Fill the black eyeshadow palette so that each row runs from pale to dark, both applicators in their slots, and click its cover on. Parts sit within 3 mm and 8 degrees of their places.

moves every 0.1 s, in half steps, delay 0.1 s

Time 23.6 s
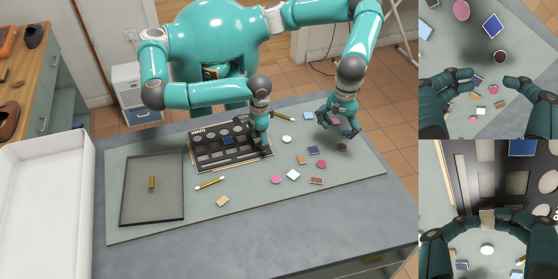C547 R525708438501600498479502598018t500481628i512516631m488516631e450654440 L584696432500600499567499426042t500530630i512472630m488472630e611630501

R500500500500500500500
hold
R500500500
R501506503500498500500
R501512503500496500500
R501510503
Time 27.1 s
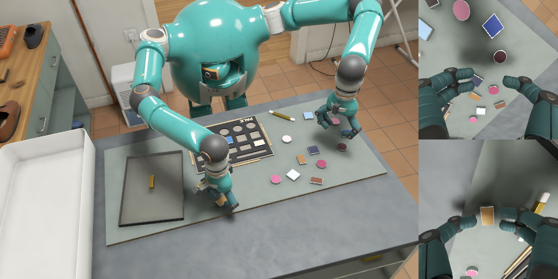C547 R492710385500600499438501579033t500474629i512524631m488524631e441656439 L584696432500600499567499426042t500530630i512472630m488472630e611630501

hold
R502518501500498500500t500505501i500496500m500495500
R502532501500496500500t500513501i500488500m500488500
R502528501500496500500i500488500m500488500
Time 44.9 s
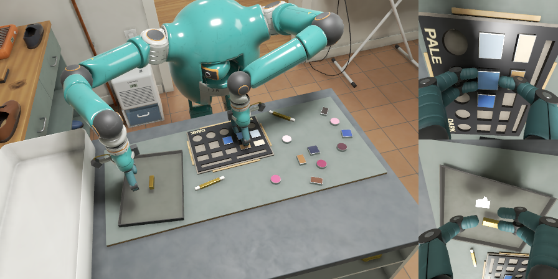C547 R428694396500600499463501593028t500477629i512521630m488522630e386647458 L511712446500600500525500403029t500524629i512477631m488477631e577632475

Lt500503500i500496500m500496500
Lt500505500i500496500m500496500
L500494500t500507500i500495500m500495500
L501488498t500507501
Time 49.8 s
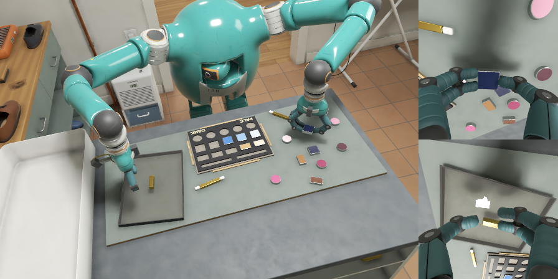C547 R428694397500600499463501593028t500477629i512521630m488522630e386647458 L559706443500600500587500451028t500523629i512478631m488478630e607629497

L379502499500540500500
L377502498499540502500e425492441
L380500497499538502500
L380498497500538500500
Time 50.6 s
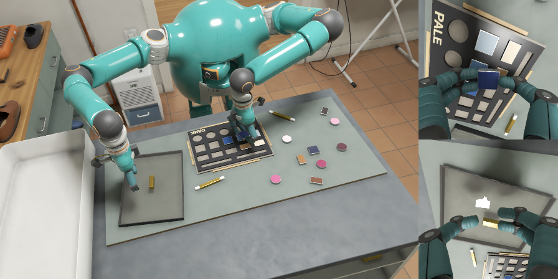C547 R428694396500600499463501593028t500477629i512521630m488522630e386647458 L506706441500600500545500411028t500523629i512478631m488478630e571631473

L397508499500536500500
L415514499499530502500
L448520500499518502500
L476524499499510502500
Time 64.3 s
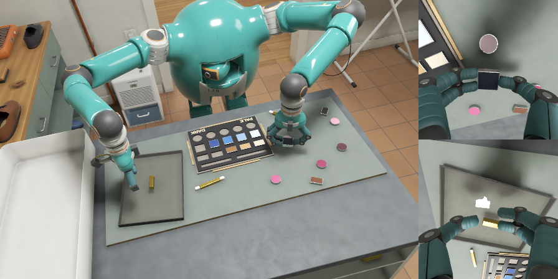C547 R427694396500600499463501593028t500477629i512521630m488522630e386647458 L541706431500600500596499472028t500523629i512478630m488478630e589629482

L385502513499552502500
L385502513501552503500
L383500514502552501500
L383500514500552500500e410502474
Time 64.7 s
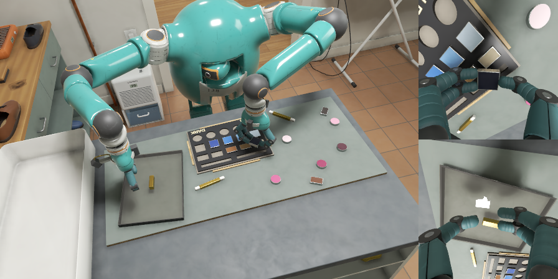C547 R428694397500600499463501593028t500477629i512521630m488522630e386647458 L515706434500600500577500437028t500523629i512478630m488478630e573631474

L385500513499552502500e410506479
L385502513499552502500
L390506513500550500500
L404508512500546500500
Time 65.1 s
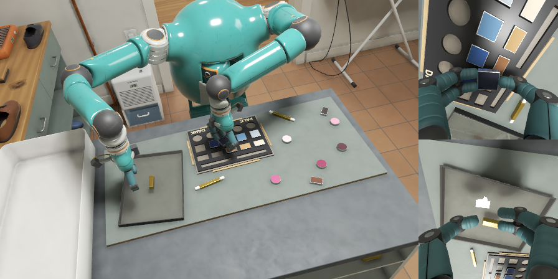C547 R428694397500600499463501593028t500477629i512521630m488522630e386647458 L490706436500600500547500412028t500523629i512478630m488478630e552634470

L421514509499540502500
L452520507499526502500
L479522502499512502500
L494514499499504502500
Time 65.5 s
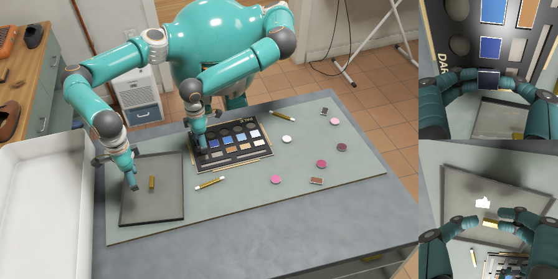C547 R427694397500600499463501593028t500477629i512521630m488522630e386647458 L476709438500600500524500403028t500523629i512478630m488478630e542638469

hold
L500500500500500500500
hold
hold
L500506500
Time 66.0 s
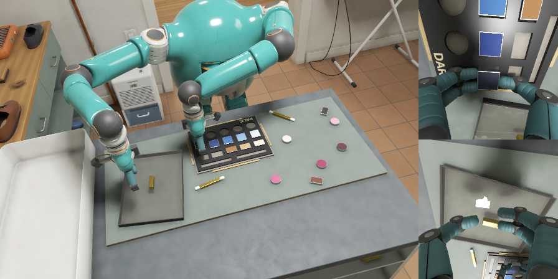C547 R428694396500600499463501593028t500477629i512521630m488522630e386647458 L475711438500600500523500403028t500523629i512478630m488478630e542639469

L500512500
L498510499
L500506500
L500502500
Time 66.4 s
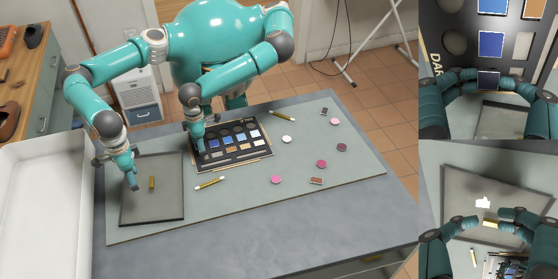C547 R428694396500600499463501593028t500477629i512521630m488522630e386647458 L475712438500600500523500403028t500523629i512478630m488478630e542640468

hold
hold
L500502500500502500500t500497499
Lt500499500i500501500m500501500
Lt500501500i500499500m500499500
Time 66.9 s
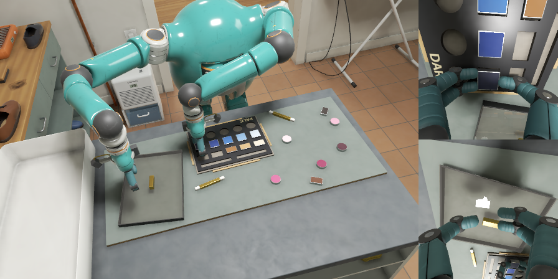C547 R428694397500600499463501593028t500477629i512521630m488522630e386647459 L475713438500600500522500402028t500523629i512478630m488478630e542640468

Lt500502500i500498500m500498500
Lt500503500i500496500m500496500
Lt500503500
L500496500
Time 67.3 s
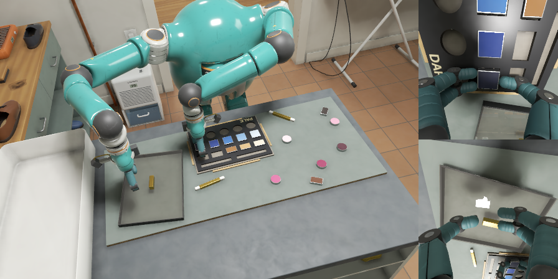C547 R428694397500600499463501593028t500477629i512521630m488522630e386647458 L475713438500600500522500402034t500526629i512475630m488475630e542640468

L501488498i500498500m500498500
L506478496m500499500
L517472493500502500500t500501500
L541474481500506500500
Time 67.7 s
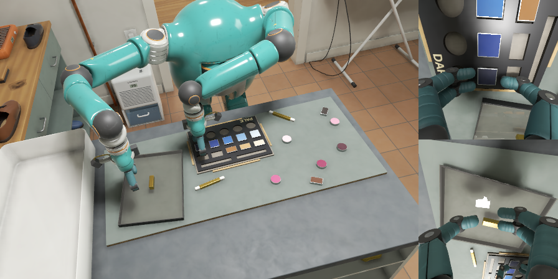C547 R427694397500600499463501593028t500477629i512521630m488522630e386647458 L477709437500600500521500402037t500528629i512473630m488473630e543638469

L570480469500510500500
L593490460500514500500i500500501
L602496454500516500500
L606500451501518498500t500500501
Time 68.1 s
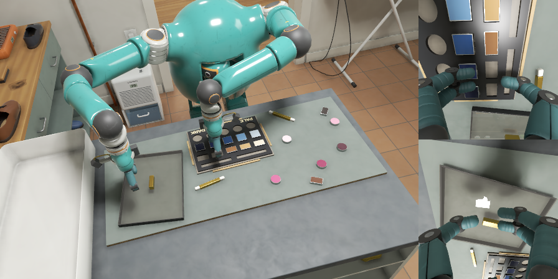C547 R428694396500600499463501593028t500477629i512521630m488522630e386647459 L495706429499600500512500401038t500528629i512473631m488473630e557637469

L608500452501518498500
L608500452500518500500
L606500451500518500500
L608500452500516500500
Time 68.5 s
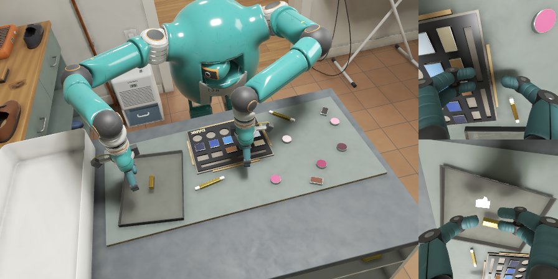C547 R428694397500600499463501593028t500477629i512521630m488522630e386647459 L519706419500600500498500400038t500528630i512473631m488473630e571640471

L606500451500516500500
L606500451501518498500
L608500452501518498500
L605502453498518499500
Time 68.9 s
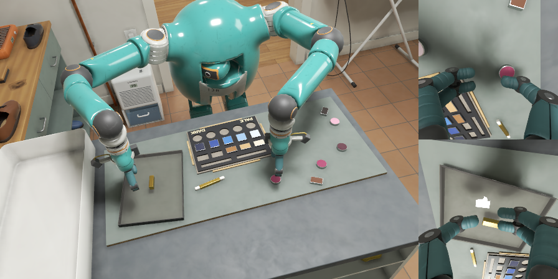C547 R428694396500600499463501593028t500477629i512521630m488522630e386647459 L542706408500600501485501401038t500528630i512473631m488473630e579643472

L602504454498518499500
L588512460500516500500
L570520469500514500500
L541526481
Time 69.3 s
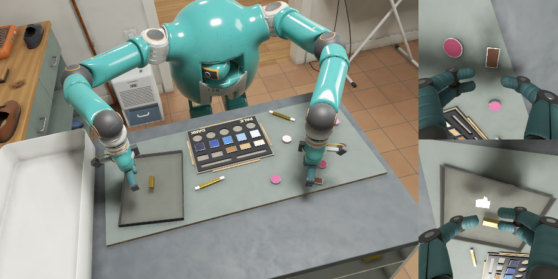C547 R428694396500600499463501593028t500477629i512521630m488522630e386647459 L562709400500600501474501404038t500528630i512473631m488473630e580648472

L518524491498504499500
L504516497
hold
hold
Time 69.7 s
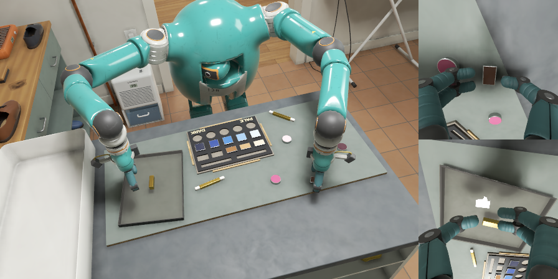C547 R428694397500600499463501593028t500477629i512521630m488522630e386647459 L565712399500600500472500404038t500528630i512473631m488473630e580650471

hold
L498510499500502500500t500492500i500509500m500508501
L499520497t500488500i500512500m500511501
L498524499i500512500m500512501
L500520500t500492500i500506500m500505500
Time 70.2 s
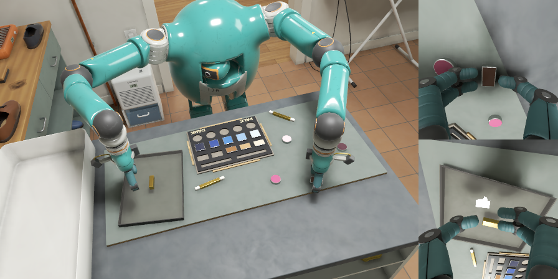C547 R428694396500600499463501593028t500477629i512521630m488522630e386647459 L564715398500600500471500404021t500520630i512481631m488481631e580652471

Lt500506499i500501499m500501499
Lt500504498i500502498m500502498
L500510500t500501498i500503498m500503498
Lt500497498
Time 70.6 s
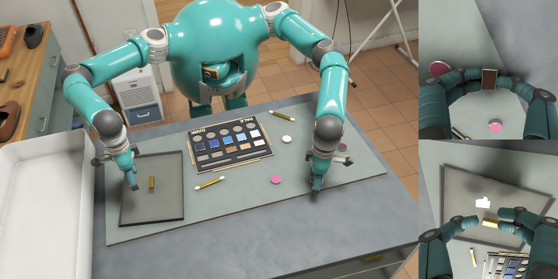C547 R428694397500600499463501593028t500477629i512521630m488522630e386647459 L564716399500600500471500404020t500521628i512484630m488483630e580652471

Lt500497499i500502500
Lt500496499i500504500m500503500
hold
Lm500504500
Lt500496499
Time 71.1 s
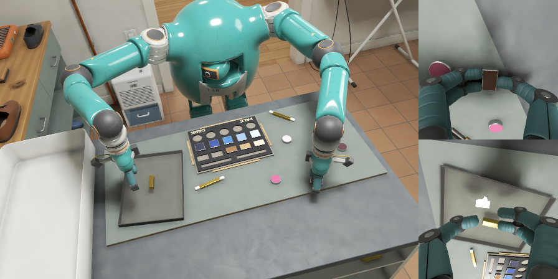C547 R428694397500600499463501593028t500477629i512521630m488522630e386647459 L564716399500600500471501404018t500520628i512485630m488485630e580652471

Li500504500
L499504497
L498490499
L493474501
L472456510500494500500t500495499i500505499m500505499
L447452525500486500500e504460506
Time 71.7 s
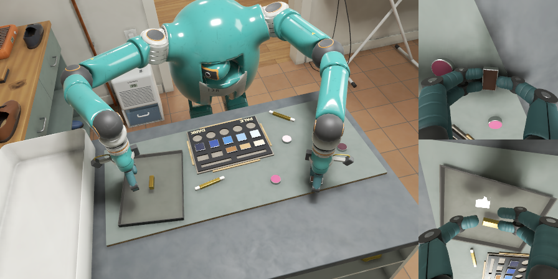C547 R428694396500600499463501593028t500477629i512521630m488522630e386647458 L563712399500600501472501404018t500520628i512485631m488485631e580649471

L421464536500482500500e501458507
L403484545500480500500
L395494547500478500500
L393498546500478500500
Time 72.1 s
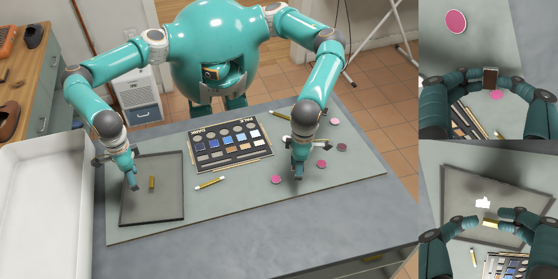C547 R427694397500600499463501593028t500477629i512521630m488522630e386647458 L545706407501600500485500401017t500520629i512486631m488485631e579642472

L390500547500478500500
L390500547500478500500
L390500547502478501500
L393500546502478501500
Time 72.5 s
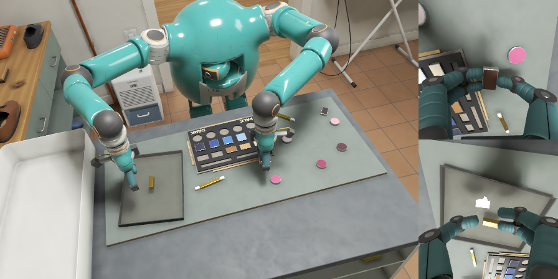C547 R428694397500600499463501593028t500477629i512521630m488522630e386647458 L521706417501600500501500400017t500520629i512486631m488485631e570639470

L395502547500478500500
L398504546499478502500
L409508541499480502500i500505497
L427514532500484500500
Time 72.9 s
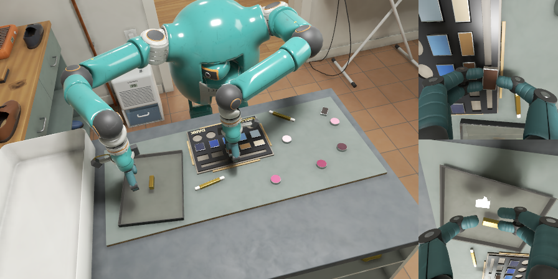C547 R427694397500600499463501593028t500477629i512521630m488522630e386647458 L498706427500600500518500402017t500520629i512486631m488485631e557638469

L454520519500490500500
L480522508501494503500
L495514502
hold
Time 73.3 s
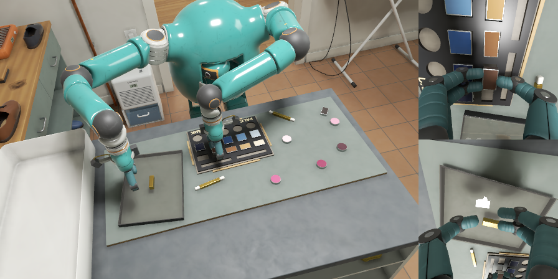C547 R427694396500600499463501593028t500477629i512521630m488522630e386647458 L489710430500600500525500403017t500520629i512486631m488485631e553639468

L500500500
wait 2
L500502500
L498506499500502500500
L497506501
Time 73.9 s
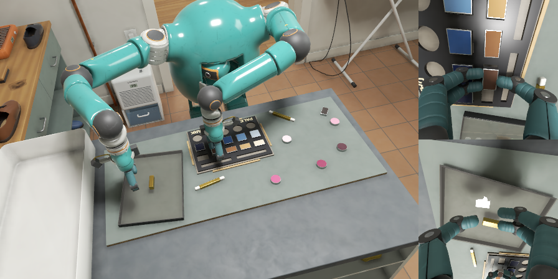C547 R428694396500600499463501593028t500477629i512521630m488522630e386647458 L489711430499600500524500403017t500520629i512486631m488485631e553640468

L498504499
hold
L500502500
hold
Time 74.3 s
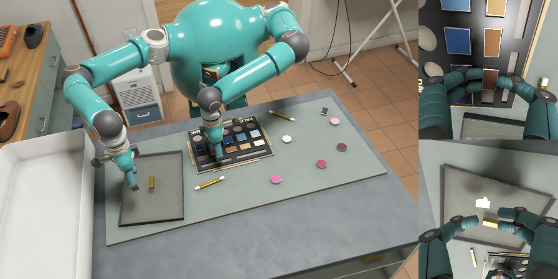C547 R428694397500600499463501593028t500477629i512521630m488522630e386647458 L489712430499600500524500403017t500520629i512486631m488485631e552640468

hold
Lt500497499i500504498m500504498
L499502502t500499499i500501499m500501499
Lt500501500i500499500m500499500
Lt500502500i500498500m500498500
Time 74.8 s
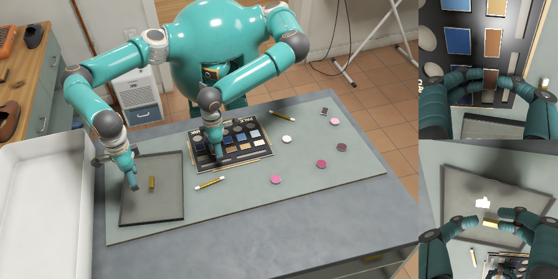C547 R428694396500600499463501593028t500477629i512521630m488522630e386647458 L489712431499600500524500403019t500521630i512485631m488485631e552640468

Lt500503500i500497500m500496500
L500498500t500504500i500496500m500495500
L500494500t500505500i500491500m500492500
L502488501t500502500
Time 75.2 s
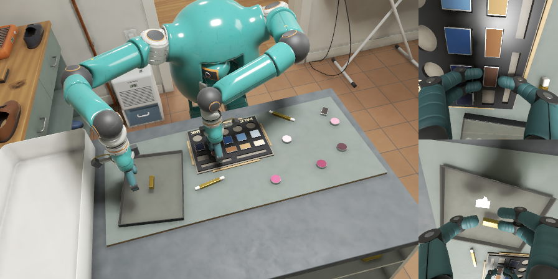C547 R428694396500600499463501593028t500477629i512521630m488522630e386647458 L489712431499600500524500403026t500525630i512482631m488481631e552640468

L510480503
L522474509
L552476522500492500500i500500499
L580484532501482498500m500500499e581466521
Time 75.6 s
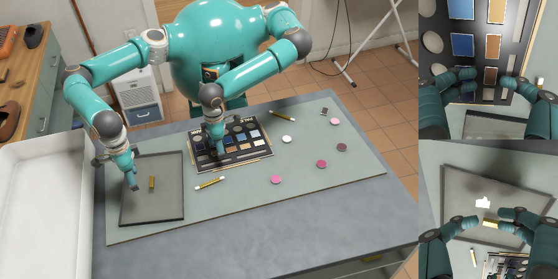C547 R427694396500600499463501593028t500477629i512521630m488522630e386647458 L492707432499600500525500403033t500526630i512475631m488475631e559636469

L602492541501474498500
L613498547500470500500
L615502548500470500500
L617500549501470498500
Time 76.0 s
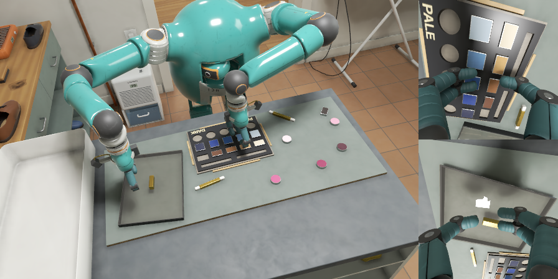C547 R428694396500600499463501593028t500477629i512521630m488522630e386647458 L515706442499600499543500410033t500526630i512476630m488476630e582630478

L617500549503470499500
L617500549502470501500e598492573
L617500549501470498500e591492581
L615498548501470498500e584500586
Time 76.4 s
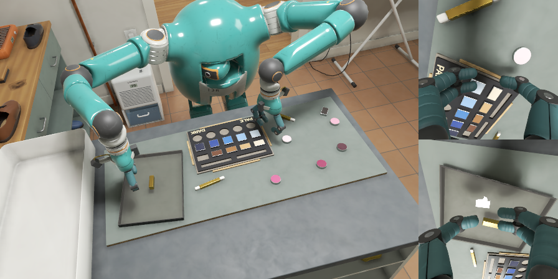C547 R428694396500600499463501593028t500477629i512521630m488522630e386647458 L540706453499600499562500422033t500526630i512476630m488476630e604628494

L617500549501470498500e583506597
L617502549503470499500e575508604
L618500547502470501500
L613502547500470500500
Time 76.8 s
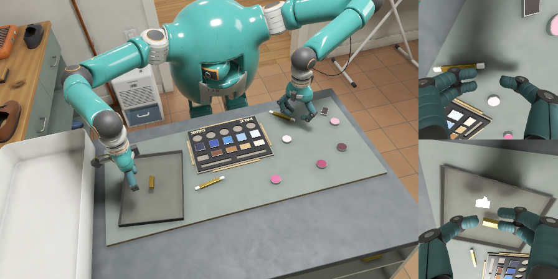C547 R428694396500600499463501593028t500477629i512521630m488522630e386647458 L565706464499600500579500438033t500526630i512476630m488476630e621631517

L599512544501474498500
L583520536501478498500
L553526520501484498500
L525526508501492498500
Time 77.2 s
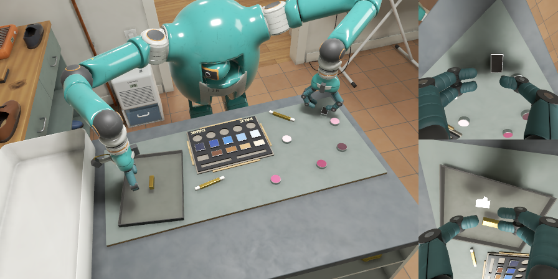C547 R428694397500600499463501593028t500477629i512521630m488522630e386647458 L585709473499600500589500454033t500526630i512476630m488476630e627636533

L506516501
L500506500
hold
hold
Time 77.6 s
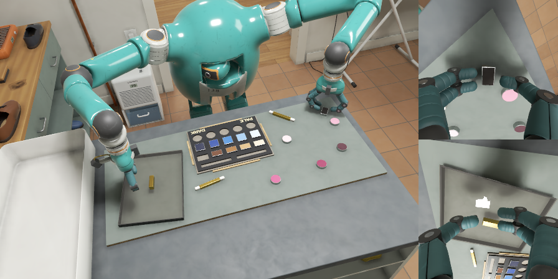C547 R427694397500600499463501593028t500477629i512521630m488522630e386647458 L587712473500600500590500456033t500526630i512476630m488476630e627636533

L499516497500498500500t500496500i500504500m500504500
L499532497t500488500i500512500m500512500
L498526499
L500510500t500496500i500503500m500504500
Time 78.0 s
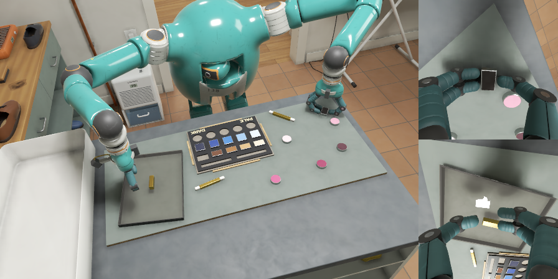C547 R428694397500600499463501593028t500477629i512521630m488522630e386647458 L587715473500600500590500457018t500518630i512483631m488483630e627637532

Lt500502499i500499499m500499499
Lt500500498i500500499m500500499
Lt500499498i500501499m500501499
hold
